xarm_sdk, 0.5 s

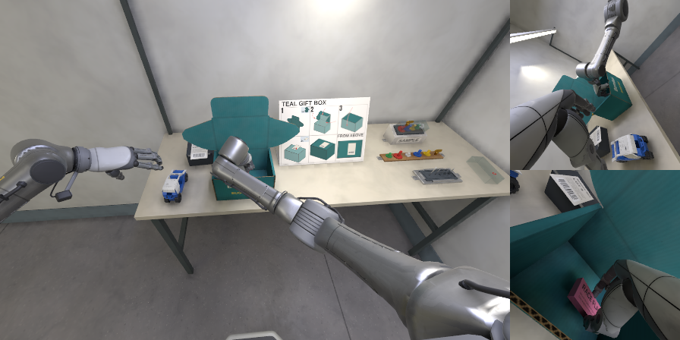R 721 -22 878, -18 -29 -94, 98 0 -19, 22, tips 14 22 134, 18 71 136, 7 48 68, -11 47 60. L 612 321 1060, 45 -7 -89, -24 95 -20, 104, tips 9 10 133, 25 -112 135, 6 -113 135, -11 -113 131. Base. Head -5 46. Camera 137 -3 1539, 69 -6 -72, -8 -100 0
right.set_servo_cartesian([721.0, -22.3, 878.4, -168.6, 16.7, 93.3])
right.set_gripper_position(178)
right.move_thumb(13.8, 21.7, 134.0)
right.move_index(17.7, 71.0, 135.7)
right.move_middle(6.8, 48.3, 67.8)
right.move_ring(-11.2, 46.8, 60.4)
left.set_servo_cartesian([611.6, 321.2, 1059.7, -167.6, 24.5, -160.4])
left.set_gripper_position(850)
left.move_thumb(8.8, 10.0, 133.1)
left.move_index(24.9, -112.4, 134.9)
left.move_middle(6.5, -112.7, 135.3)
left.move_ring(-11.3, -113.2, 131.3)
base.move(0.0, 0.0, 0.0)
head.move(-4.5, 46.1)

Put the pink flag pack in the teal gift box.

right.set_servo_cartesian([710.4, -22.4, 850.4, -163.6, 16.3, 94.7])
right.set_gripper_position(52)
right.move_thumb(16.8, 46.6, 128.0)
right.move_index(20.5, 47.4, 127.3)
right.move_middle(6.8, 48.1, 67.6)
right.move_ring(-11.2, 46.9, 60.4)
left.set_servo_cartesian([611.4, 320.9, 1059.9, -167.5, 24.5, -160.3])
left.move_thumb(8.8, 9.9, 133.1)
left.move_index(24.9, -112.5, 134.8)
left.move_middle(6.5, -112.5, 135.3)
left.move_ring(-11.4, -113.2, 131.3)
base.move(-0.1, -0.1, 0.0)
head.move(-4.6, 46.0)
